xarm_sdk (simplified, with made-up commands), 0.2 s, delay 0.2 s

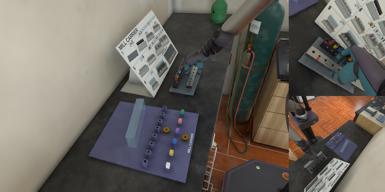R 515 -192 58, 1 -8 -100, 100 5 0, 20, tips 15 29 124, 23 64 126, 6 64 125, -10 43 56, -22 42 50. Base. Camera 339 593 673, 38 -63 -68, -90 -41 -13
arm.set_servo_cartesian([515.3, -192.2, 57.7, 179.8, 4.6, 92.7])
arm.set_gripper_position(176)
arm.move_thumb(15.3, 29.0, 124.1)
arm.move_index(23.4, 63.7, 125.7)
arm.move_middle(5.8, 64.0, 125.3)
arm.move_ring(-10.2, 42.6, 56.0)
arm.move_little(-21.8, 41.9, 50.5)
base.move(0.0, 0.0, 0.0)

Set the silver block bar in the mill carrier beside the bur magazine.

arm.set_servo_cartesian([515.3, -192.6, 55.0, 179.8, 4.8, 92.6])
arm.set_gripper_position(47)
arm.move_thumb(19.5, 63.2, 109.4)
arm.move_index(20.8, 45.0, 118.9)
arm.move_middle(5.3, 48.6, 118.3)
arm.move_ring(-10.6, 42.1, 56.6)
arm.move_little(-21.4, 41.9, 50.4)
base.move(-0.2, -0.1, 0.0)
